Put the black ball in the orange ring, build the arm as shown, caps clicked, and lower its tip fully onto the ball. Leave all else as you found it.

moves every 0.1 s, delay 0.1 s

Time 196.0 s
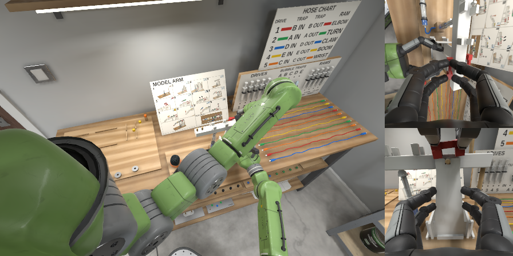C549 R553657372471500596596500529044t519470646i518530646m482535646r482465646e555644237 L553632371483591537474460588000t519508643i518493643m482491645r482513646e508600301 E529549

L498498503499500499500
L500499504497501499500
L502499504494501498500m500539474r500457471
L503499504492501499500
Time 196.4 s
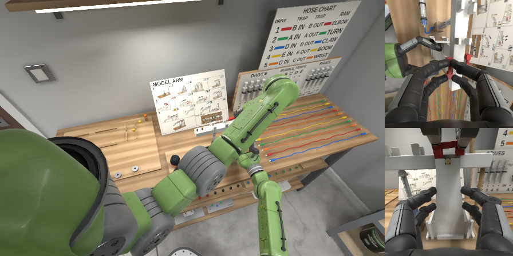C549 R553657372471500596596500529044t519470646i518530646m482535646r482465646e555644237 L553631373485593534474463589000t519508643i518493643m482491645r482513646e508599303 E529549

L503501504491500504500
L503502504491499508500
L502501503492497504500m500538474r500458472
L500500502493496500500
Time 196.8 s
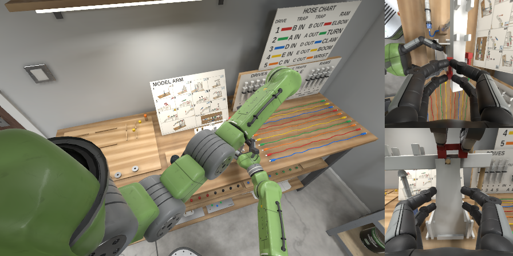C549 R553657372471500596596500529044t519470646i518530646m482535646r482465646e555644237 L555632374478595521475474593000t519508643i518493643m482491646r482513646e513591309 E529549

L498500499
L497501497497500498500
L496501496494501497500
L496502497493501498500
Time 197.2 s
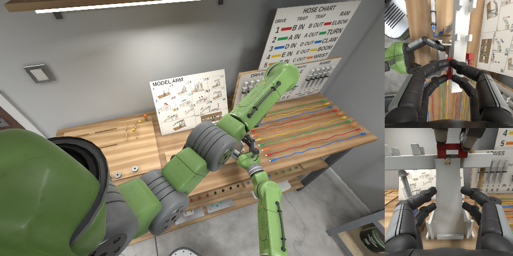C549 R553657372471500596596500529044t519470646i518530646m482535646r482465646e555644237 L554632374480597513472481594000t519508643i518493643m482491646r482513646e513586312 E529549

L497502498496501499500m500537475r500459473
hold
hold
L499499499500500500500
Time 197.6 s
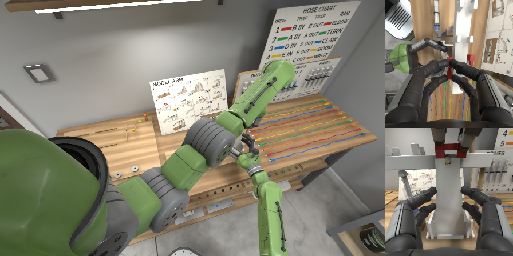C549 R553657372471500596596500529044t519470646i518530646m482535646r482465646e555644237 L554632373482598509472486595000t519508643i518493643m482491646r482513646e512584313 E529549

hold
hold
hold
hold
Lt500475483i500535473m500533480r500464479
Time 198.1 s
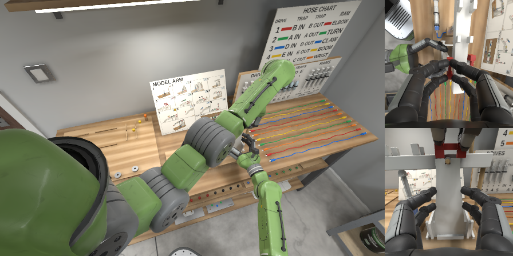C549 R553657372471500596596500529044t519470646i518530646m482535646r482465646e555644237 L554632373482598509472486595000t519508643i518493643m482491646r482513646e512584313 E529549

Lt500489494i500517491m500515494r500483494
Lt500501500i500499500m500500501r500500501
L499500499m500499500r500501500
Lt500502500i500497500m500499499r500501499
Lt500503500m500498499r500501498
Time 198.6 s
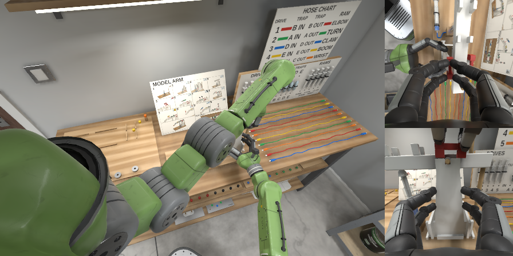C549 R553657372471500596596500529044t519470646i518530646m482535646r482465646e555644237 L554632373482598509472486595000t519508643i518493643m482490647r482516648e512584313 E529549

Lt500506501i500494501m500495500r500503499
Lt500509502i500492502m500490500r500504500
Lt500509502i500492502m500492500
Lt500506502i500494502
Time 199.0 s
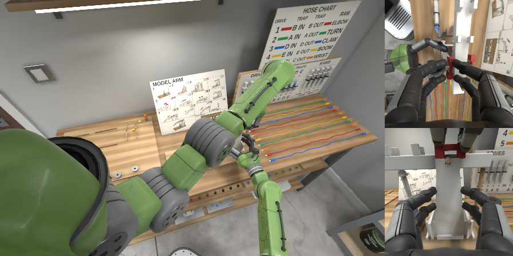C549 R553657372471500596596500529044t519470646i518530646m482535646r482465646e555644237 L554632373482598509472486595011t519514644i518488644m482485646r482518646e512584313 E529549

Lt500502501i500496501
Li500497501m500500501
Lm500500501
hold
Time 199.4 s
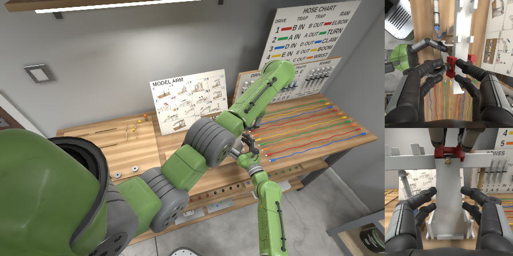C549 R553657372471500596596500529044t519470646i518530646m482535646r482465646e555644237 L554632373482598509472486595023t519520646i518481646m482480646r482520647e512584313 E529549

hold
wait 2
L499498499
hold
L499497499
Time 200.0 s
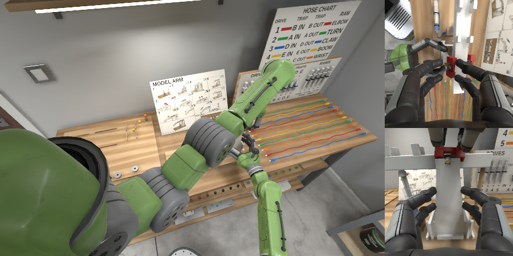C549 R553657372471500596596500529044t519470646i518530646m482535646r482465646e555644237 L554631373482598509473486595023t519520646i518480646m482480647r482520647e512584313 E529549

L498497499499500498500
L495497501495499490500
L493497501492498482500
L495495498494499486500
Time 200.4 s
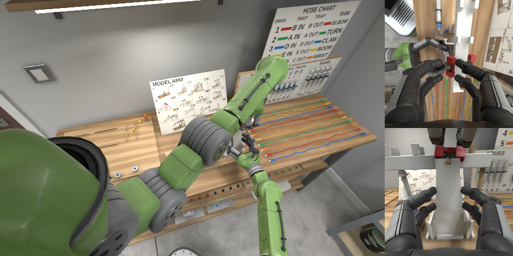C549 R552657372471500596596500529044t519470646i518530646m482535646r482465646e555644237 L553631374491600504471494595023t519520646i518480646m482480647r482520647e509584314 E529549

L498495493e495502500
L502498490e501504498
L504502489e502506497
L502505492e501506498
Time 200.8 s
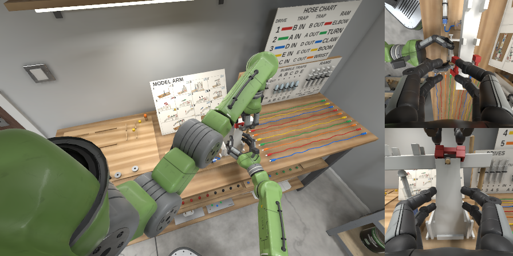C549 R553656372471500596596500529044t519470646i518530646m482535646r482465646e555644237 L554629371500600500470500595023t519520646i518480646m482480647r482520647e505585313 E529549

L500505496e501505500
Lt500500501e501503502
hold
L499504499r500499500
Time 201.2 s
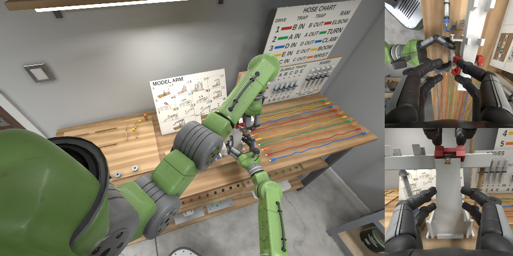C549 R553656372471500596596500529044t519470646i518530646m482535646r482465646e555644237 L554630370500600501470499595025t519521647i518480646m482480647r482521647e506586313 E529549

Lt500498500
hold
Lt500497500
L499506498r500498500
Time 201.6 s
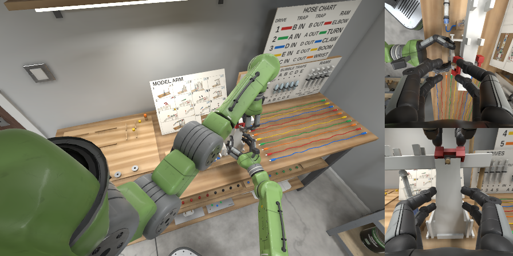C549 R553656372471500596596500529044t519470646i518530646m482535646r482465646e555644237 L554630370500600501470499595025t519522647i518480646m482480647r482521647e506586313 E529549

L499509498t500497500
L499511498
L499512498t500496499r500498499
L500512498
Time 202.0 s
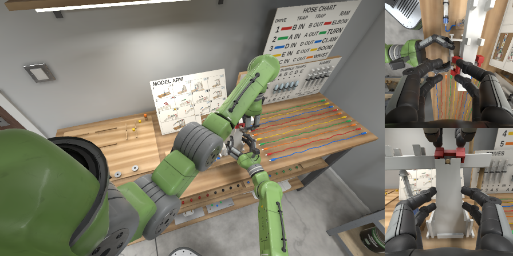C549 R553656372471500596596500529044t519470646i518530646m482535646r482465646e555644237 L554630371499600502470498595024t518520647i518480646m482480647r482520647e506587313 E529549

L500512498
Rt499515496i501479495m501474493
Lt500498501
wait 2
L499512497r500501500
L499514498
L500517498t500498502
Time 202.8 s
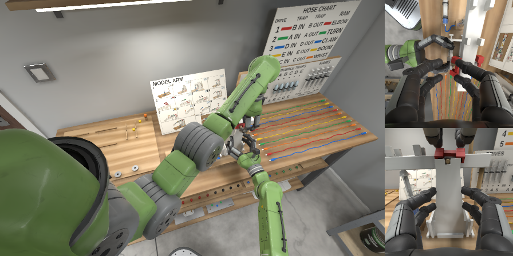C549 R553656372471499596596500529044t518470646i518530646m482535646r482465646e555644237 L554630371499600503470497595023t518520646i518480646m482480647r482519646e506587313 E529549

hold
Lt499499502
L500516497r500500501
hold
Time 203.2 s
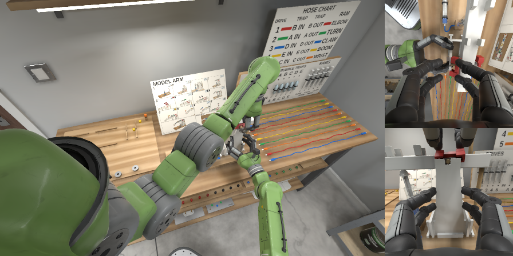C548 R553656372471499596596500529044t518470646i518530646m482535646r482466646e556644238 L554631372499600503470497595024t519520647i518480646m482480647r482520646e506588314 E529549

hold
L500509497
L500504497r500499501
L500500498t500497499
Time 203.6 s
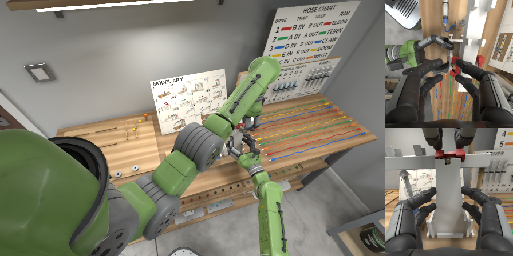C549 R553656372471499596596500529044t518470646i518530646m482535646r482465646e556644238 L554631371499600503470497595025t518522648i518480646m482480647r482522647e506588313 E529549

L500498498
Lt500495498r500496499
L499502498
Lt500496499
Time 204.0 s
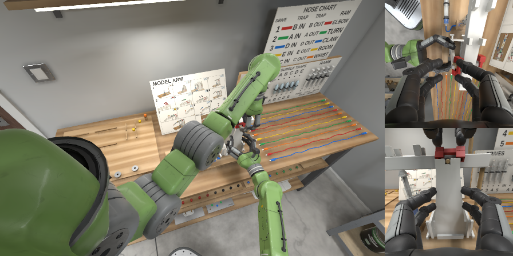C549 R553656372471500596596500529044t518470646i518530646m482535646r482465646e555644237 L554629370499600501470499595025t518521647i518480646m482480647r482520647e506586313 E529549

Lt500496499r500498499
hold
hold
Lt500497499
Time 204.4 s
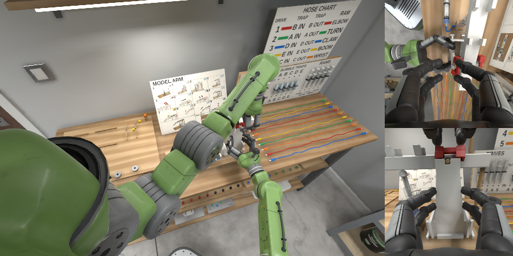C549 R553656372471500596596500529044t518470646i518530646m482535646r482465646e555644237 L554629370499600501470499595023t518520647i518480646m482480647r482519646e506586313 E529549

hold
L500504498r500501500
L500507498
L500509498t500499500
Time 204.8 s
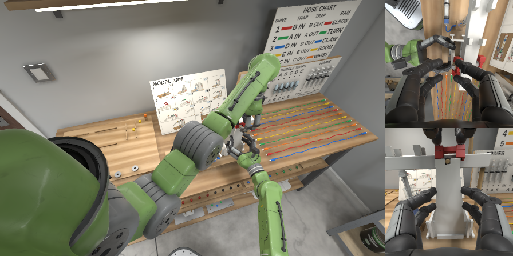C549 R553656372471500596596500529044t518470646i518530646m482535646r482465646e555644237 L554629370499600501470499595022t518518646i518480646m482480647r482518646e506586313 E529549

L500511498
L500512498r500501501
L499511498
hold
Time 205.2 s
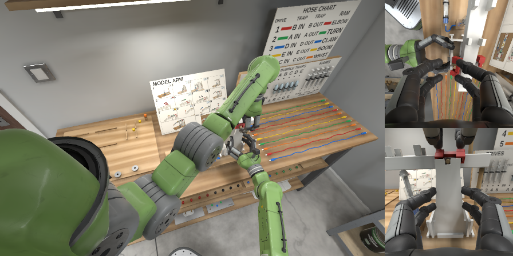C549 R553656372471500596596500529044t518470646i518530646m482535646r482465646e555644237 L554631371499600502470498595025t518521646i518480646m482480647r482521647e506587313 E529549

Lr500499500
hold
Lt501496500
hold
Lt501495500r500498500
L499512498
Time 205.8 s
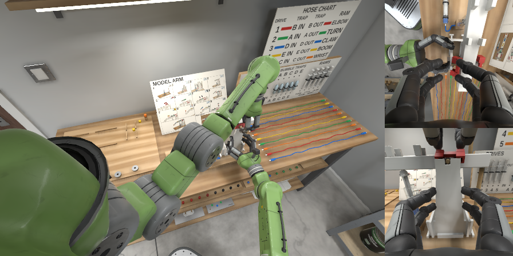C549 R553656372471499596596500529044t518470646i518530646m482535646r482465646e555644237 L554631371499600502470498595025t519521647i518480646m482480647r482521647e506588313 E529549

L499514498r500498499
L499516497r500498499
Lt500496500
hold
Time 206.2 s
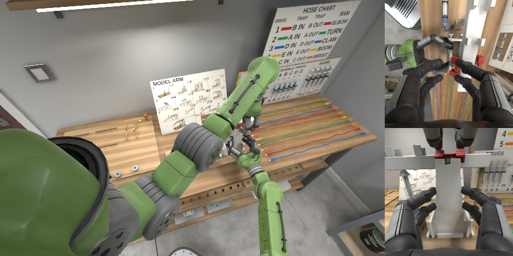C549 R553656372471499596596500529044t518470646i518530646m482535646r482465646e556644237 L554631371499600503470497595023t519520646i518480646m482480647r482520646e506588314 E529549

hold
L500509497t499496500
L500503497
Rt500515496i499480495m499474493r499525493 L499500499
L499498499
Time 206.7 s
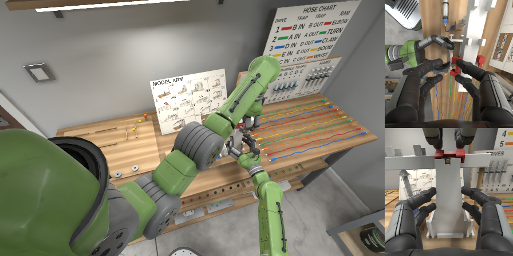C549 R553656372471499596596500529044t518470646i518530646m482535646r482465646e555644237 L554630371499600502470498595025t518521647i518480646m482480647r482521647e506587313 E529549

Lr500498500
L500502498r500499500
Lr500501501
hold
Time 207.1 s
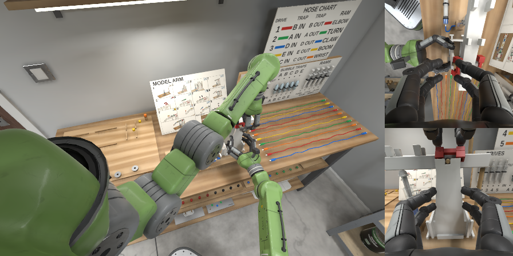C549 R553656372471500596596500529044t518470646i518530646m482535646r482466646e555644237 L554629371499600501470499595023t518519647i518480646m482480647r482519646e506586313 E529549

Lr500501500
Lt501497499
hold
L500505498
L500508498t500498499
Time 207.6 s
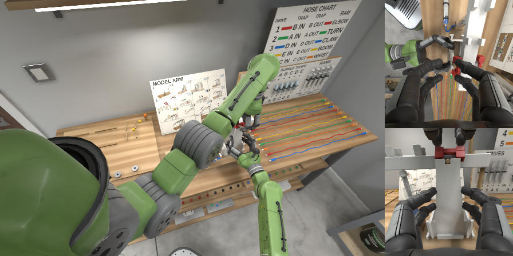C549 R553656372471500596596500529044t518470646i518530646m482535646r482466646e555644237 L554630371499600501470499595022t519519647i518480646m482480647r482520647e506586313 E529549

L499510498
L499511498r500499500
Ri499480495m499474493r499524493 L499510498
Ri499480495m499474493r499524493
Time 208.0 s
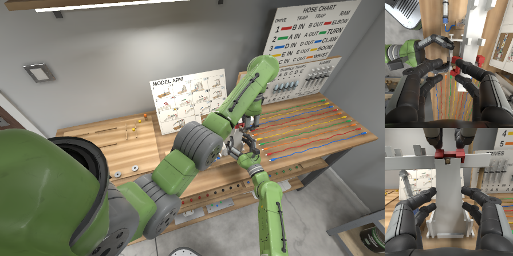C549 R553656372471500596596500529044t518470646i518530646m482535646r482466646e555644237 L554631371499600502470498595023t519520646i518480646m482480647r482521647e506587313 E529549

Ri499480495m499474493r499524493
Ri499480496m499474493r499524494 Lt499498500
Ri499480496m499474493r499524494 Lr500498500
Ri499480496m499474493r499524494
Ri499480495m499474493r499524493 Lt500499501
Ri499480495m499474493r499524493 L500511497
Ri499480495m499474493r499524493 L500513497
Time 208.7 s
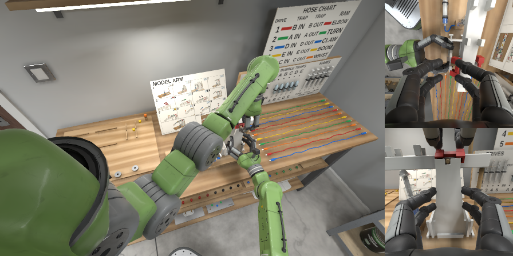C549 R553656372471499596596500529044t518470646i518530646m482535646r482466646e555644237 L554631371499600502470498595023t518519646i518480646m482480647r482521647e506587314 E529549

Ri499480495m499474493r499524493 L500515498
Ri499480495m499474493r499524493 L500516498
Ri498480495m499474493r499524493
Rt501515496i498480495m498474493r498524493 Lt500500502
Ri498480495m498474493r498524493 Lt500501502
